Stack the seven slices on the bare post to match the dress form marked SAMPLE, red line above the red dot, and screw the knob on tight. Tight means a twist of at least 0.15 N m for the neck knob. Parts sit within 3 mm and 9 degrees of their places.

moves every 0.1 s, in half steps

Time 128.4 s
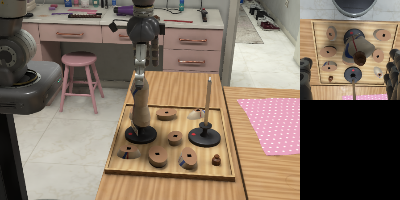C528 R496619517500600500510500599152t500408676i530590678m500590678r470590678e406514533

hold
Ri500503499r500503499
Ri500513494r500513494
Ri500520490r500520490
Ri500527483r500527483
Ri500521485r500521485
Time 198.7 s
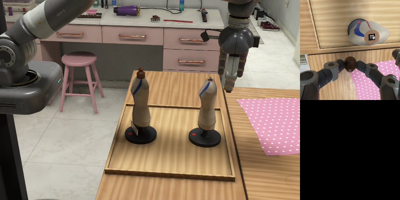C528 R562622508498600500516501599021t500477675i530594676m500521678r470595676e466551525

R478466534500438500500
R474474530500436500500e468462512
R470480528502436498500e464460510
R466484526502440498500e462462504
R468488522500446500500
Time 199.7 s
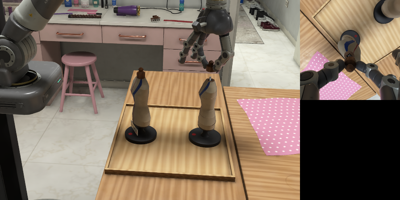C528 R550614520501600499431501572021t500477675i530594676m500521678r470595676e451535527

hold
hold
R502510498500500502500
R504520498502500502500
R504522498
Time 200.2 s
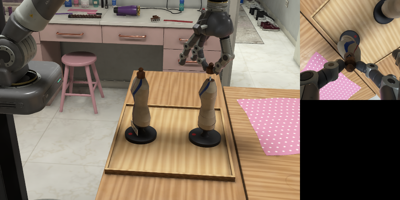C528 R550616520500600500431500572021t500477675i530594676m500521678r470595676e452536527

R502516498
R500512500
R500510500
R500510500
R498508500
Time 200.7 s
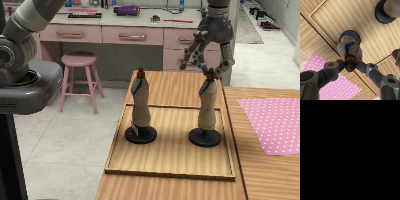C528 R550620519500600501431499572021t500477675i530594676m500521678r470595676e453537526

R500506500
R500506500
hold
hold
R500504500500538500500
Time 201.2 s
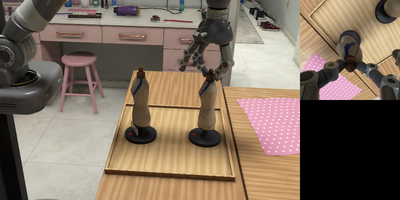C528 R550621519500600500431500572021t500478675i530594676m500522678r470595676e453536526

R500504500500576500500
R500502500500594502500
R500502500500600502500
R500504500500602500500
R498502500500604500500
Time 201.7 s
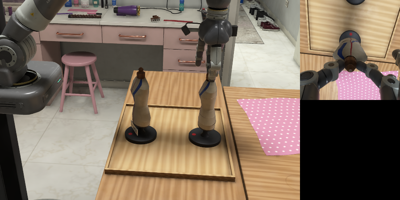C528 R550621519500600500510500599021t500478675i530594676m500522678r470595676e453536531

R498502500500604502500
R500504500500602502500
R500504500500602500500
R498502500500602500500
R498502500500602500500e504502528
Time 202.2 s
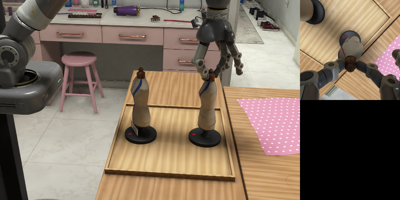C528 R550621519500600500590500545021t500478675i530594676m500522678r470595676e454537536

R500504500500602500500
R500504500500602500500
R500502500500602500500
R500502500500602502500
R500504500500602502500
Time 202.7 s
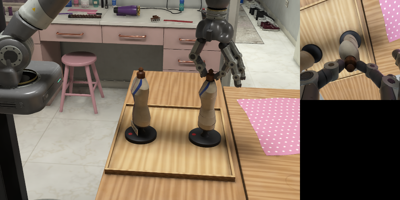C528 R550621519500600500591500458021t500478675i530594676m500522678r470595676e455538543

R500504500498602500500
R500502500498604500500
R500504500500606500500
R500504500500608500500e508516534
R500502500500608500500
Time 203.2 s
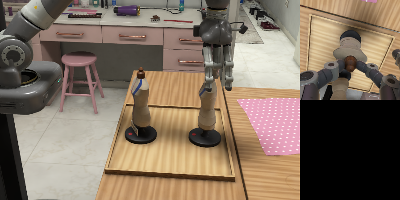C528 R550621520500600501512501401020t500478675i530594676m500522678r470595676e457541551

R502504500498608500500
R500504500500606502500
R500502500500606502500
R500504500500608500500
R500504500498608500500
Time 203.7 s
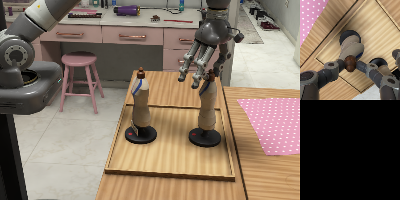C528 R550621520500600501414500449020t500478675i530594676m500522678r470595676e460546559

R500502498498606502500e518534536
R502504498500606502500
R500504498500608500500
R500502498500608500500
R500504498500608502500
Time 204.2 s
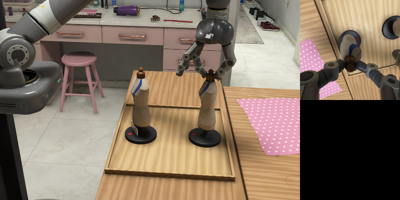C528 R550621519500600500408500540020t500478675i530594676m500522678r470595676e464556568

R500504498500606502500
R500502498500598500500e522552526
R500504498500578500500e528570526
R498504498500558502500e536590522
R500502498500548502500e538598512
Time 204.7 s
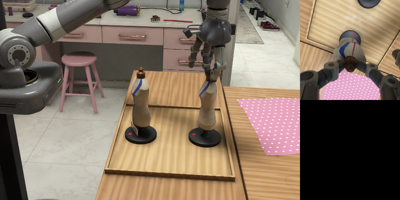C528 R550621519500600500478500598021t500478675i530594676m500522678r470595676e471573575

R500504500500530500500
R500502500
hold
hold
Rt500510497m500483494e506512498
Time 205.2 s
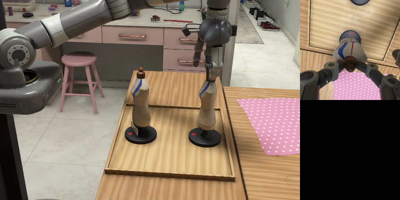C528 R550621519500600500492500600020t500478675i530594676m500522678r470595676e474580575

Rt500503499m500494498
Rt500499500m500501500e506514498
R500502500500492500500t500498500m500502500
R500502500500454500500t500497500m500503500
R498502500500414500500t500496500m500503500
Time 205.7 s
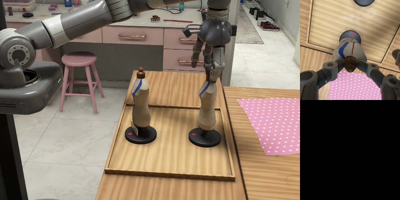C528 R550622519500600500484500599025t500476675i530594676m500524678r470595676e474581575

R498498500500402500500e484456498
R500498502500404500500i500511494m500502500r500511494
R500500502500402500500t500498500i500517491r500519490e478444492
R498498500500398500500i500517490r500523486
R498496498500394500500i500516490r500515489
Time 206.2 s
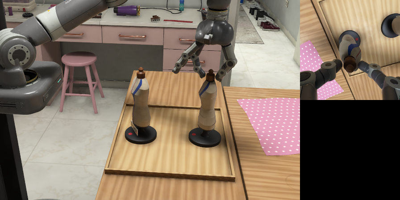C528 R550622520499600500406499534032t500471675i530609669m500527678r470613667e469567573

R498498498500394498500t500499500i500513490r500508494
R500500500500394498500i500510492r500505496
R500498500500394500500r500507494
R500498498500394500500i500503497r500505496e486464474
R500500498500394500500i500503497r500503497
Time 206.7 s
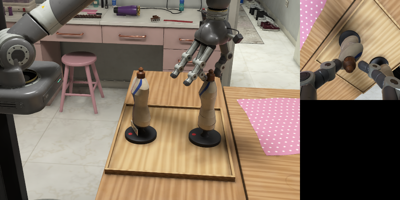C528 R550621519499600500423500436033t500471676i530620661m500527678r470623658e464554566

R500500500500394500500
R500498500500394500500i500503497r500503498
R500500500502394498500i500506494r500504496
R500500500502394498500r500502498e488476472
R500498500500394500500r500501499
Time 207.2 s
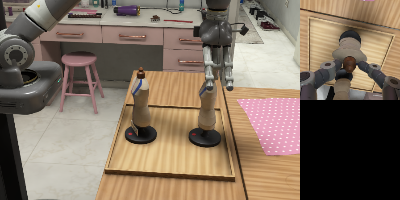C528 R550622519500600501517501401033t500471676i530618663m500527678r470625657e460546558

R502498500500392500500
R500500500500392500500
R500500500500394500500
R500500502500394500500
R500500500502394500500e494490476
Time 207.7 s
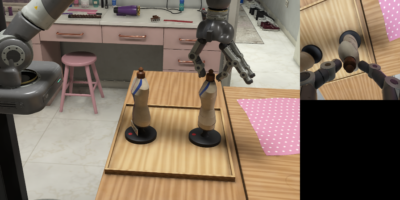C528 R550622519500600500594500466033t500471676i530619662m500527678r470625657e457541549

R500498500502394500500
R500498500500394500500
R500500500500396500500
R500500500500398500500
R500500500500398500500
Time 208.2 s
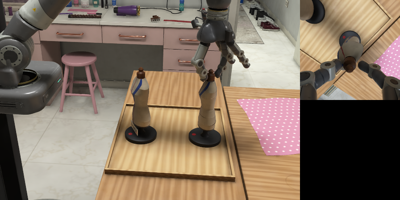C528 R550621519499600500578500563033t500471676i530619662m500527678r470625657e455538542

R498500500502398500500
R498500500502400500500
R500500500500400498500e496496486
R500500500500398498500t500504500m500495500
R498500502500398500500
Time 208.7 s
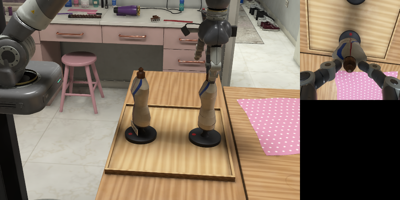C528 R550621520500600500489500599032t500471676i530619662m500527678r470625657e454537536

R498500498500416500500t500504500m500495500
R500500500500456500500t500504500m500495500
Rt500505499i500505495m500492498r500499501
Rt500514495i500502498m500477490r500494505
Rt500524489i500498501m500464481r500493506
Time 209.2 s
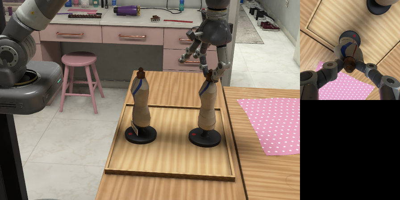C528 R550622520500600500452500587021t500475675i530618663m500520678r470623658e453536533

R500498500500518500500i500495504m500466482r500492506
R500498500500558500500t500524490i500495504m500466483r500492506
R500496500500590500500t500524490i500497502m500464482r500492506
R500496500500600500500i500498502r500492505
R500498500500602500500i500498501r500492505
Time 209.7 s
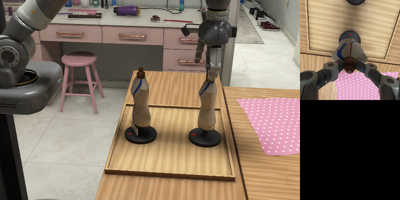C528 R550622520500600500509500600019t500477675i530610669m500519677r470611668e454537536

R500498500500602500500i500498501r500492505e506506528
R502498500500602500500m500465482r500492505
R502498500500602500500r500492505
R500498498500602500500
R500498498500604500500
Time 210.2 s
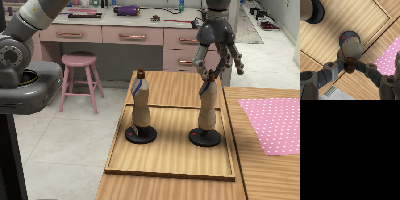C528 R550622519500600501589500546019t500477675i530603673m500519677r470599675e455538543

R500498500500606502500
R500498498500606502500e510512532
R500498498498606500500
R500498500498606500500
R498498498500608500500
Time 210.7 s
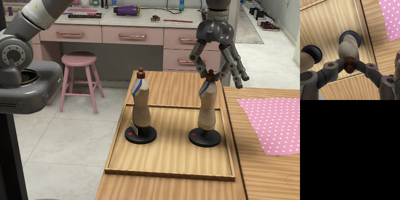C528 R550622519500600500585500447019t500477675i530603674m500519677r470598676e458541551

R500498498500608500500
R500498498500606500500
R498498498500606500500e512524534
R498498498500608500500
R498498500500608500500
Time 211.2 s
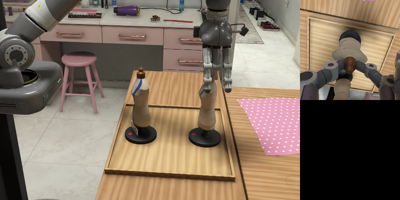C528 R550622519500600500495500400019t500477675i530603674m500519677r470598676e460547560

R498498498500606502500
R498498500500606502500
R498498500498606500500e516536534
R498498500498606500500
R498498500500606500500
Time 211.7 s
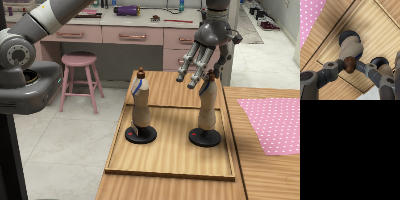C528 R550622519500600500411500454019t500477675i530603674m500519677r470598676e464556569

R498498500500606500500
R498498500500608500500
R500498502500606500500e522552520
R500498500500606502500
R500498500500606502500
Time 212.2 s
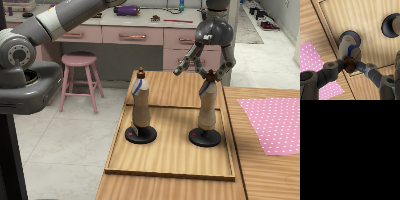C528 R550622519500600500416500554019t500477675i530603674m500519677r470598676e470569574

R500498500500606500500
R500498500500606500500
R500498500500602500500
R500498500500564500500
R500498500500522500500
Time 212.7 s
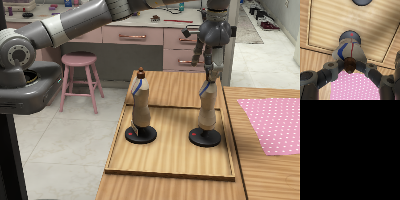C528 R550622520500600500490500600019t500477675i530603674m500519677r470598676e474582576

hold
hold
R500496500t500518493i500505497m500472487e504506498
Rt500507498i500502499m500489496e504508498
Rt500499500i500499500m500501500e504510498
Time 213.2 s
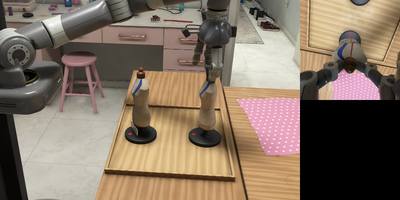C528 R550622520500600500492500600020t500477675i530605672m500520677r470598676e475583576

R498498500500492500500t500498500i500498501m500502500
R500500500500454500500t500497500m500502500e496484500
R500498500500414500500t500497500i500497502m500502500
R498498500500402500500t500497500i500501500m500504500r500503498
R498500500500404500500t500500499i500502499
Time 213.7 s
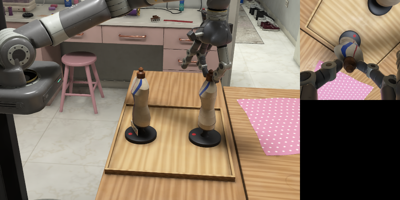C528 R550622520500600500441500581028t500472675i530602674m500524678r470598675e473577576

R500500498500402500500t500499500i500510494r500511494
R500498498500396500500i500508495r500516490
R498498498500394500500t500498501i500513490m500501500r500516490
R498498500500394500500i500508494r500512491
R500498500500394500500i500509493r500510492
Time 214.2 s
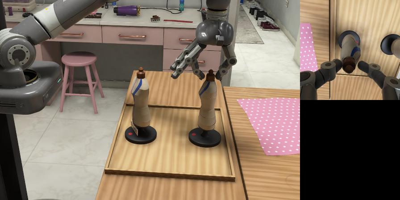C528 R550622519499600500400499504032t500471675i530613667m500527678r470616665e467562571

R500498500500394498500i500510492r500507494
R500498498500394498500
R500498498500394500500r500502498
R502500500500394500500
R500500500500394500500e488472472
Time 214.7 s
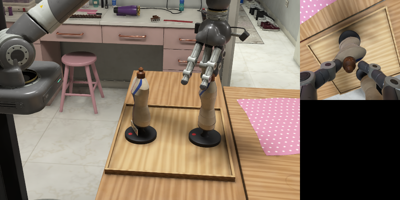C528 R550622519500600500456500410033t500471676i530624658m500527678r470624657e462550563

R500498500502394500500
R500498500502394500500
R500500500500394498500
R500500500500394498500
R500498500500394500500e494486474
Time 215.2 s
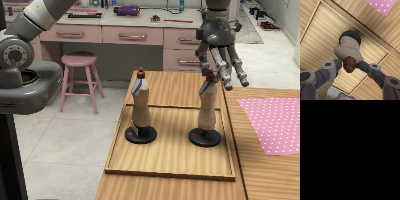C528 R550622519500600500556500417033t500471676i530624657m500527678r470624657e458543554

R500498500500394500500
R500500502500394500500
R500500500500394500500
R500500500500394500500
R500500500500394500500
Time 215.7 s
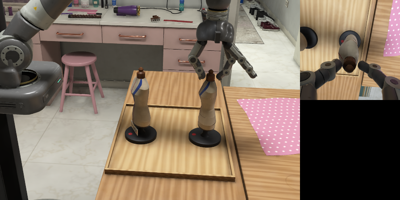C528 R550622519500600500600500507033t500471676i530624657m500527678r470624657e456539546

R498500500500396500500
R500498500502398500500e498494480
R500500500500398500500
R500502500500398500500
R498500500500400500500
